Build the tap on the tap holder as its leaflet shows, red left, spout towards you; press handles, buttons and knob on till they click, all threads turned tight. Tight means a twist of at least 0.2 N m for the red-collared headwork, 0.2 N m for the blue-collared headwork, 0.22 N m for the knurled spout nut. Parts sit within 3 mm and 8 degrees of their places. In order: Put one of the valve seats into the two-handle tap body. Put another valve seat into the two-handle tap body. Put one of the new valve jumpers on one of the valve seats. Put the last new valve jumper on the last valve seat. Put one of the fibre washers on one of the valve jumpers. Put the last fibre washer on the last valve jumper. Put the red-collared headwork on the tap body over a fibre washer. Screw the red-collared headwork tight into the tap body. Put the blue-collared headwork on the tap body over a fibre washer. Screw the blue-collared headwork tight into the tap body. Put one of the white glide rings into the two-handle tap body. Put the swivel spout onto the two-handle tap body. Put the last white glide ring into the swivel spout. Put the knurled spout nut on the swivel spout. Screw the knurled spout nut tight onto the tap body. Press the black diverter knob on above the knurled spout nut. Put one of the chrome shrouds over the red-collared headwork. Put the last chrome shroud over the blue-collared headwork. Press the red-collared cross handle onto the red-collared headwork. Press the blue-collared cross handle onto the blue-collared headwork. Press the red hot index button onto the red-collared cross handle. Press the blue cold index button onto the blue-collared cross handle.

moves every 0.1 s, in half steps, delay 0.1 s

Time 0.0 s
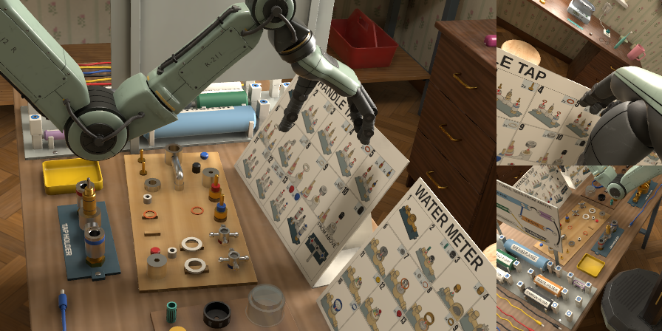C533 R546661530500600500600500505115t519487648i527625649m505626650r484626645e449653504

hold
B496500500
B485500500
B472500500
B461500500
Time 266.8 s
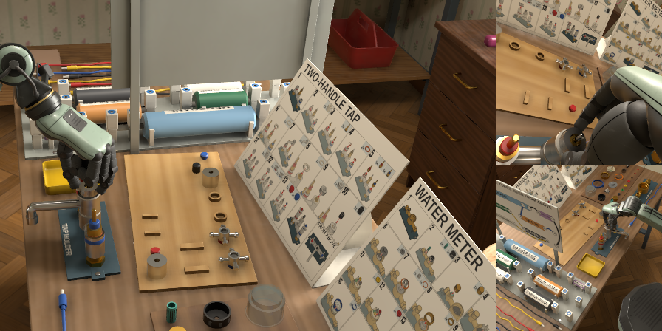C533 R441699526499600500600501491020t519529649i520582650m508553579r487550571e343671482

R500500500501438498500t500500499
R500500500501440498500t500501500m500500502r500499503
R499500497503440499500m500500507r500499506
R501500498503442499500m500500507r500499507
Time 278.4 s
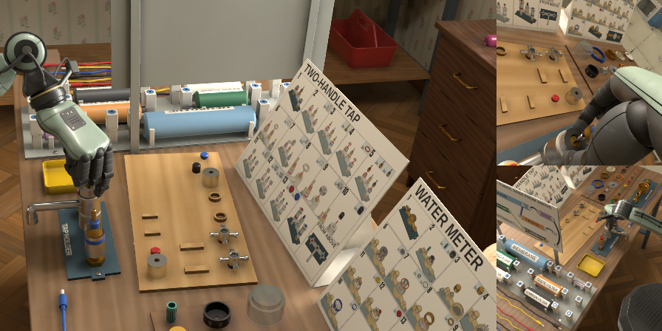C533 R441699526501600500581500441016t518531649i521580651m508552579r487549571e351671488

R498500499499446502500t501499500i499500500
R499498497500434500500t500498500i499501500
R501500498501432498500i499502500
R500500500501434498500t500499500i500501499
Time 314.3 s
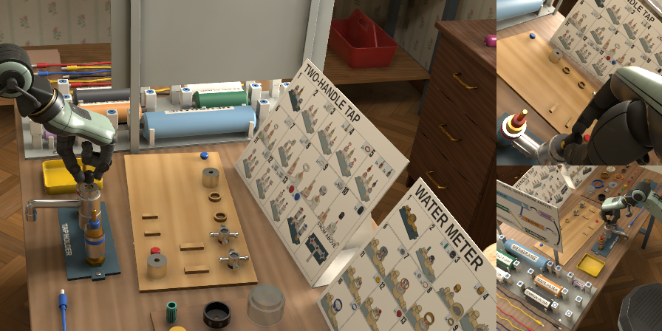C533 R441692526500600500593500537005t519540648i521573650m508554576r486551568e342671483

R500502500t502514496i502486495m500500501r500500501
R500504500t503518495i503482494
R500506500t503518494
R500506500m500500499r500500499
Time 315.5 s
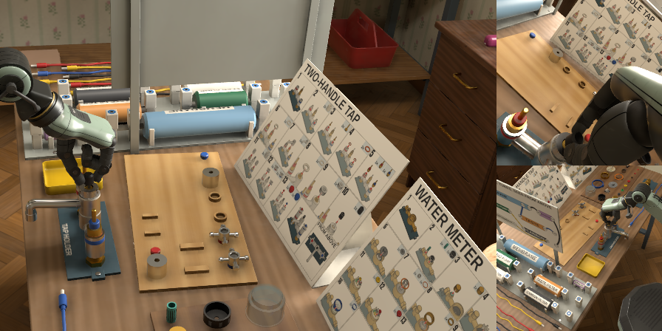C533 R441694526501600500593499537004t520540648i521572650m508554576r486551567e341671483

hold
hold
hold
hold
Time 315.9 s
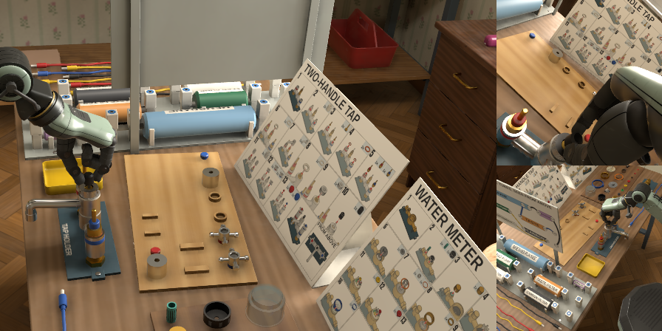C533 R442694526501600500593499537004t520540648i521571650m508554576r486551567e341671483

R500498500
R500494500
hold
hold
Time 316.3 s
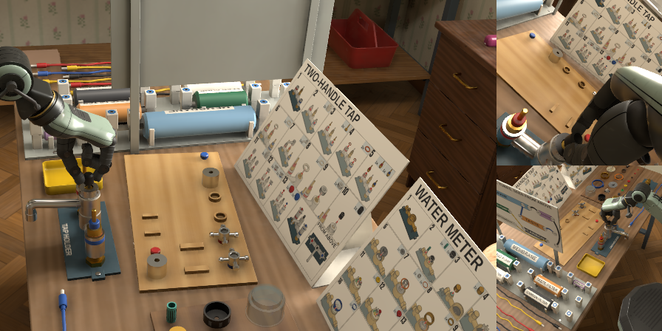C533 R442694526500600500593500537004t520540648i521571650m508554576r486551567e341671483

R500500500
hold
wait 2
Rt502517495i502486495
Rt501507498i501494498
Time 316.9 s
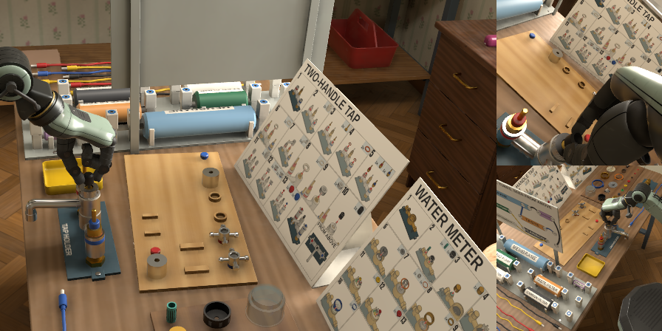C533 R442694526501600500593499537005t520539648i521572650m508554576r486551567e341671483

Rt500499500i500501500
hold
Rt500499500
Ri500501500
Rt500498500i499502500
Rt500495500i499505500m500500502r500499502
Ri499505500m500499506r500499506
Rt500497500m500497507r500497508
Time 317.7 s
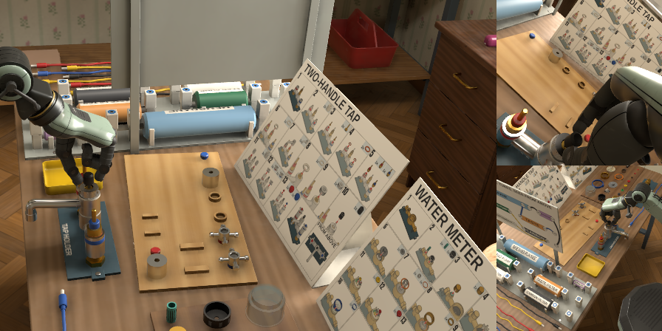C533 R442694526501600500593499537012t519535649i521576650m508554577r486551568e341671483

R500498500m500499508r500498508
R500486500r500499506
R498470499m499501505r500500504
R495458496499490502500
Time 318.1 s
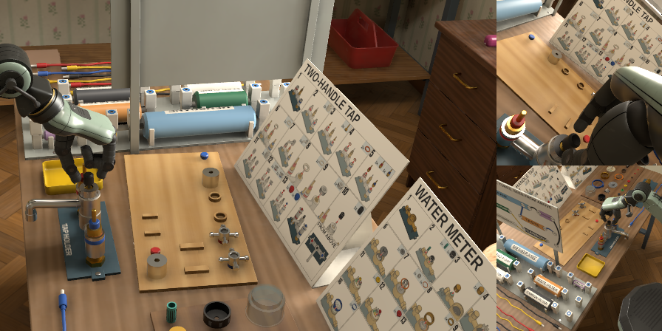C533 R441690526501600500593499537014t519533649i520579650m508552586r487549578e342671484

R489456489499478502500t500501500i500499500m499500504r500500502
R480470479500470500500t500502500i500498500r500500501
R475488472500466500500t501507499i501493499m500501500r500500499
R472504469499466502500t500502500i500498500m500500501r500499500
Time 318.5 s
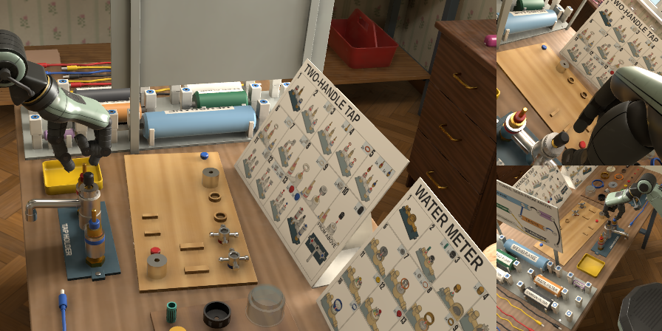C533 R438684521501600500583499556011t519535648i521577650m508552589r486548580e343671485

R473512472499466502500t500504500i500496500r500500501
R474518474499466502500i500497501m500500501r500500501
R476524473500466500500t500503500i501496500
R478530474500466500500t500504500i501495500
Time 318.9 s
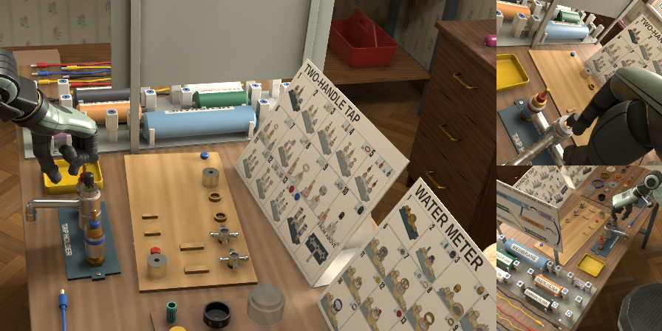C533 R432687515501600500565499576005t520539648i521573650m508552590r486548580e340671486

R479532478499468502500t500504500
R485530485499476502500t500504500i500497500
R491526490499484502500t500503499i500496499r500500499
R497516497499490502500t500499500i500499500r500500499
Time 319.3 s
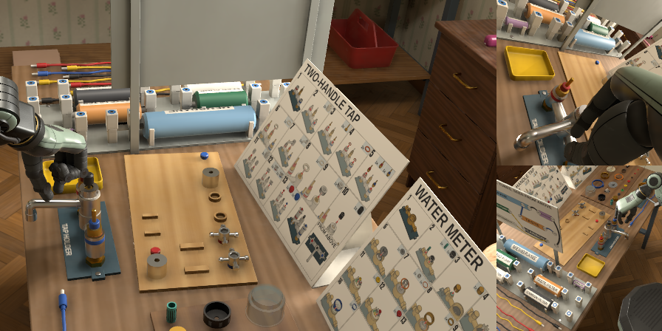C533 R428693512501600500550500587000t520543648i522569650m508552589r486548580e339671487

Rt499500500i500499500
R500500500t500506499i501494498m500500498r500500499
Rt501513496i502488495m500500496r500500496
Rt500500501i500502500m500500501r500500501
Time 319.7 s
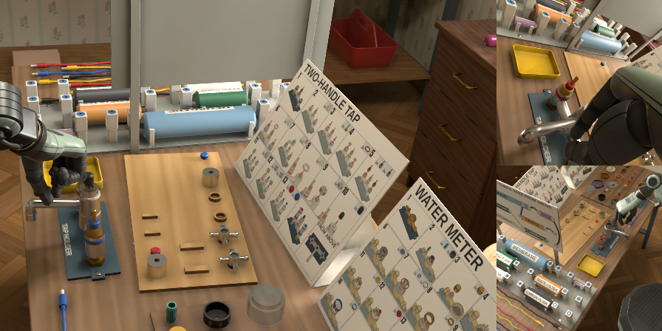C533 R428695511500600500547500588000t520547647i523563648m508553588r486548578e339671487

R500510500i499506502m500500502
R500522500
R498528499t500498500
R498530499
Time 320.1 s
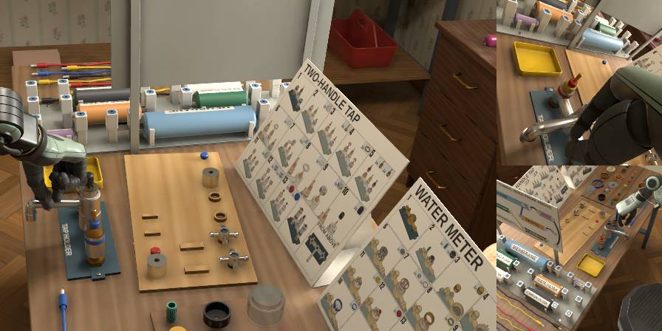C533 R428699511500600500547500588000t519544649i522569650m508553590r486548580e338671487

R500528500
R500524500
R497516501
R493504506
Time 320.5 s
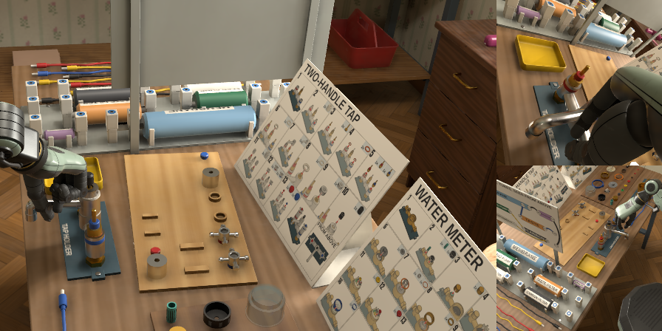C533 R428704511500600500547500588000t519543648i522569650m508553590r486548580e336670487

R493500508
R493500508
R494498510
R494498510
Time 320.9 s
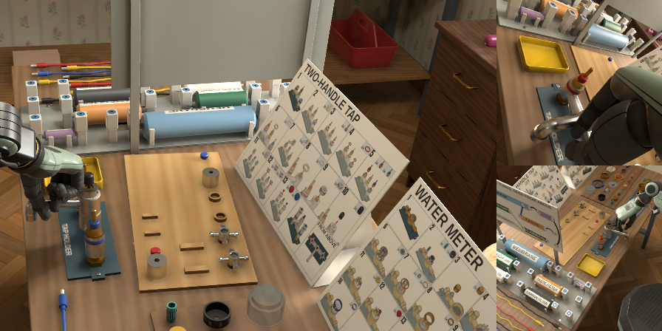C533 R426704513500600500547500588000t519543648i522568650m508553590r486548580e334670487

R493500506
hold
Ri499503501
hold
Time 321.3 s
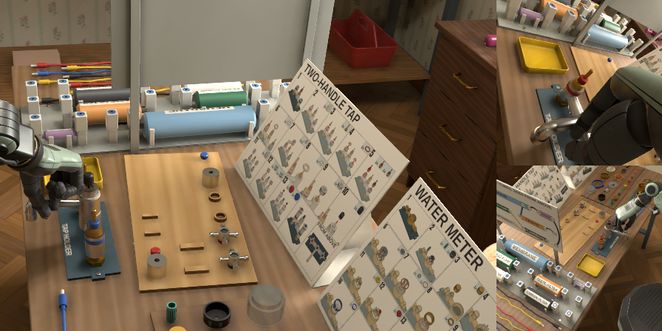C533 R426704513500600500548500588000t519543648i522567650m508553590r486548580e333670487

Rt500499500i499505501
R501498498t500498500i499506501
R507494492t500499500
R511482494t500496500i499509500
R511468500t500499500i500501499
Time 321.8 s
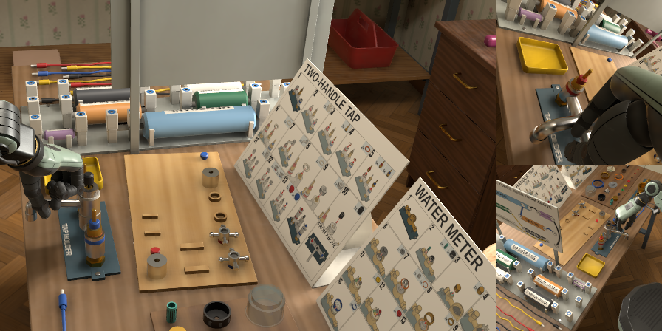C533 R426703513500600500547500588001t519542648i521572651m508553590r486548580e334670487

R514450512500502500500t500496500i500502499
R523436522500504500500
R537430537500504500500t500494500i499504500
R547432548500504500500t500498500i499502500
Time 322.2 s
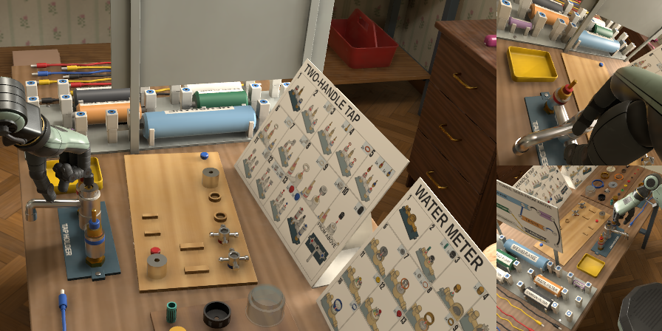C533 R430692515500600500549500587006t519539648i521574650m508553590r486548580e342671486

R550468546502504501500t500496500i499504500
R542516541502504501500t501498500i500502500
R524540525t500495500i499505500
R507544509t500493500i499507500
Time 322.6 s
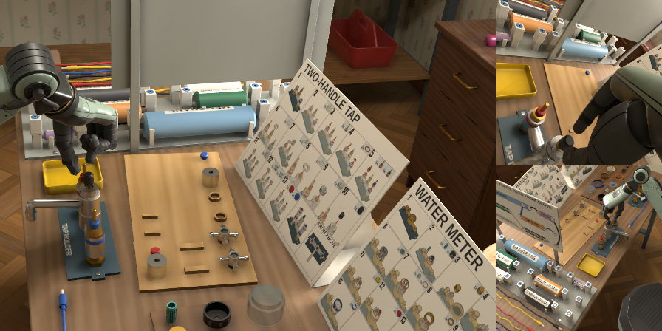C533 R440686525500600500552501586012t519535648i521577650m508553590r486548580e355671487

R498544499t500493500i499507500
R499538497
R501530498
R500524500
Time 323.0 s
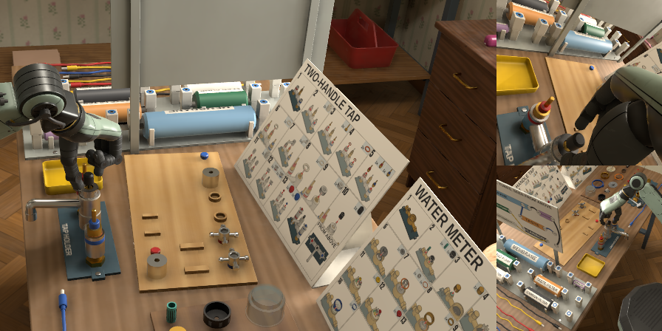C533 R441696526500600500552500586023t519527648i520585650m508553590r486548580e351671486

R498518499
R498512499
R500508500
hold
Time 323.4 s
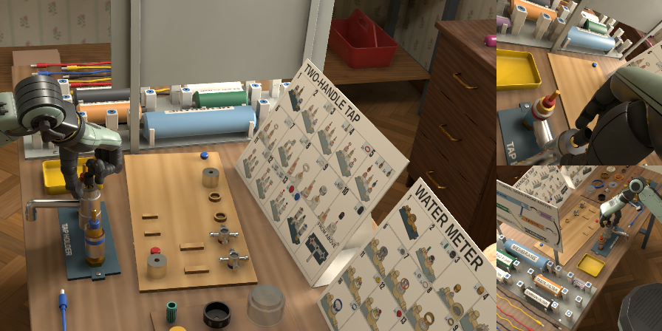C533 R441699526500600500552500586023t519527648i520585650m508553590r486548580e350671486

R500502500
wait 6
R498502499
hold
hold
R498500499t500503500i500498500
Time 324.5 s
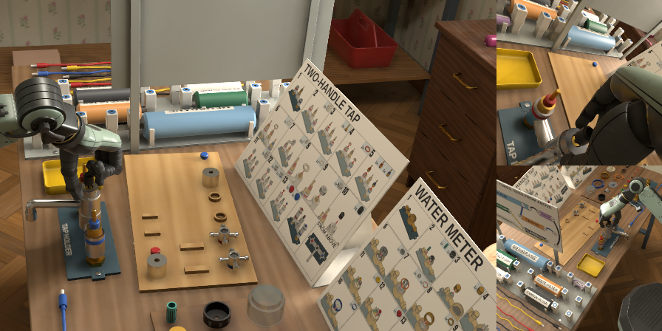C533 R441700526500600500552500586023t519527648i520585650m508553589r486548580e350671486

Rt500505500i500496500
hold
Rt500504500i500496500
Rt500499500i500496500
Ri500496500
Rt500501500i500499500
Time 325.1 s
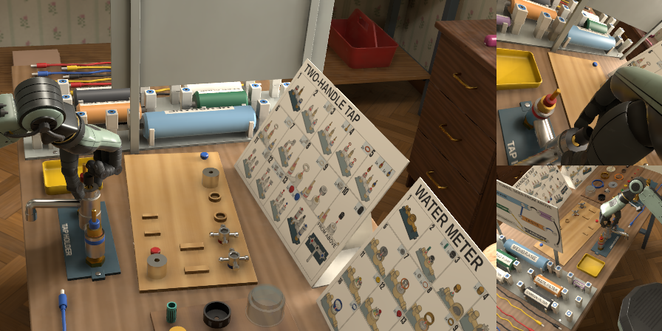C533 R441700526500600500552500586018t519530649i520580650m508553589r486548580e350671486

R500500500500502500500t501512498i501490498m500500498r500500498
R500500500500510500500t502523494i503480494m500500496r500500496
R499500502500520500500t502525493i504477492
R499500502500528500500t503517496i503484495m500500496r500500496
R499498502500534500500t505517495i503484495m500500496r500500497
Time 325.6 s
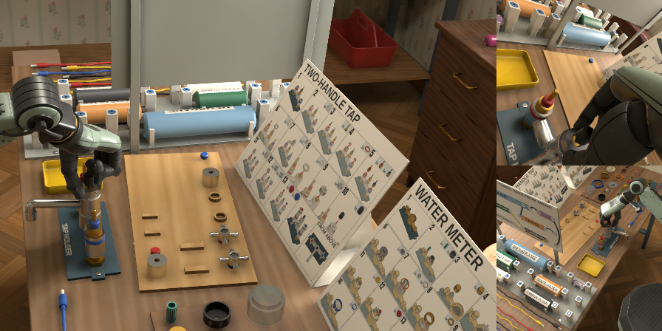C533 R441700526500600500561500580014t516533648i521578650m508553586r487548576e346671486

R499498502500536500500t506521494i502481494m500500496r500500497
R499500502501536498500t508524493i502478493m500500496r500501497
R500500500499536497500t511527492i503476492m500500496r500501497
R501498498498536499500t512529491i503475491r500501497
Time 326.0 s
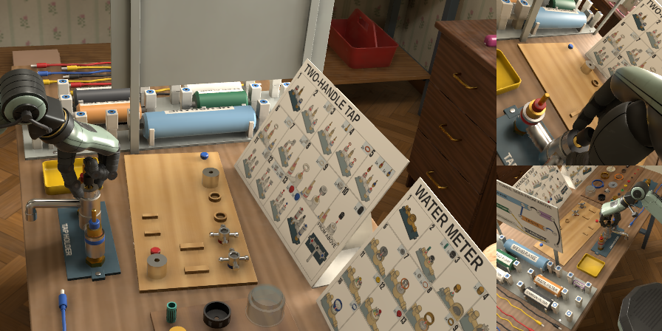C533 R441700527499600500577500563014t513532648i522578650m508553581r487549573e342671484

R503498497500538500500t507526491m500500497r500501497
R504498495501538498500m500501497r500501497
R504498495499538497500
R503498493498538499500t510527491r500502498
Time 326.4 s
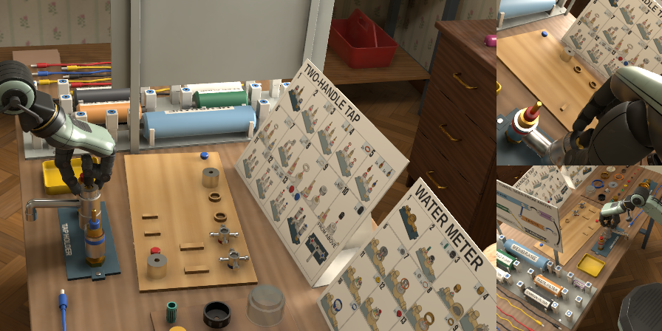C533 R441700528500600501593500537013t515534648i522577649m508554577r486550569e339671482

R503498493500534500500
R502500496500528500500
R501500498498518499500t512527491i503476491
hold
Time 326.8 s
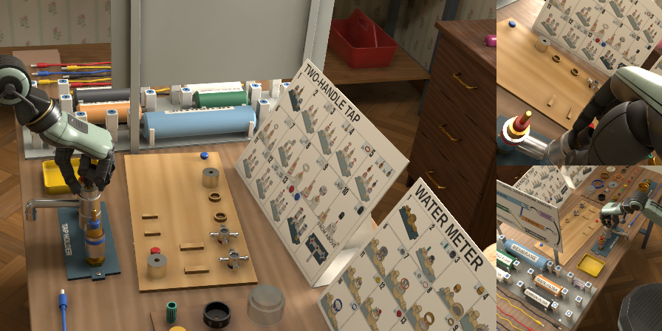C533 R441700527500600501599499515013t514533648i521577649m508554576r486552567e339671481

R501500498499502502500
Rt514528491i503477492
hold
R499498497500504500500t515528491
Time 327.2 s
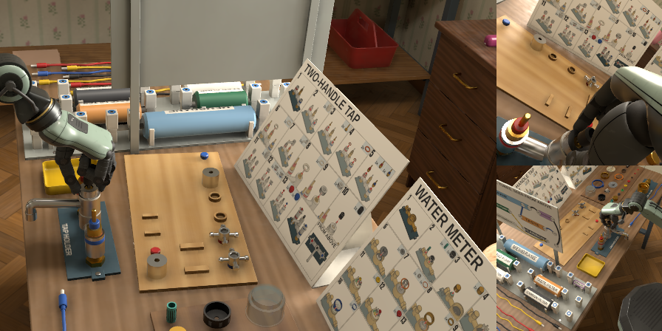C533 R441700527500600500599500514014t514533648i521577649m508554576r486552567e339671481

R501500498500516500500
R501500498499528502500
R501498498499536502500t516529491
R501500498498538499500
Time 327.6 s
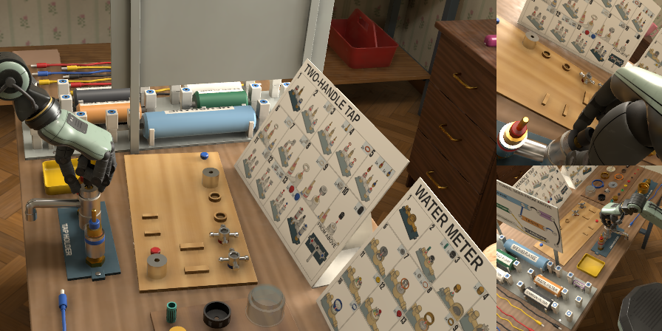C533 R441700527500600501600500504014t514533648i521577649m508554576r486552567e340671481

R498500499498538499500
R498500499500538500500t518529490
R500500496499534502500t512527491
R499500493499526502500t503523492
